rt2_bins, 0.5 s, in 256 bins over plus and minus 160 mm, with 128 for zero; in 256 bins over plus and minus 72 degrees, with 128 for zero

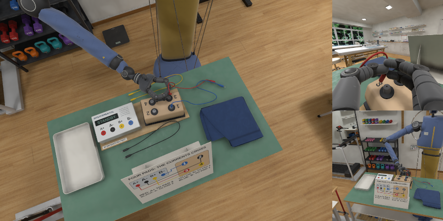R 664 -145 174, 56 83 -1, 83 -56 -7, 0, tips 0 -9 158, 15 0 159, -15 8 160. Base. Camera 1032 -166 1047, -30 0 -95, 9 100 -3

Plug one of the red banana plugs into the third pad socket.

0 104 153 143 111 116 131 255 128 128 128 128 128 128 128 127 128 128 128 128
